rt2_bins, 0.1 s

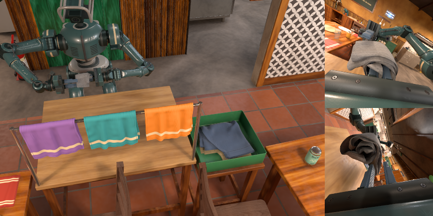R 488 -61 1106, 1 100 -1, 8 1 100, 24. L 438 -24 1090, 1 -100 1, -97 -1 26, 4. Base. Camera 1953 112 2242, -70 17 -69, 22 98 1

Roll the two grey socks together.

0 128 122 128 128 128 128 200 128 128 128 128 128 128 247 128 128 128
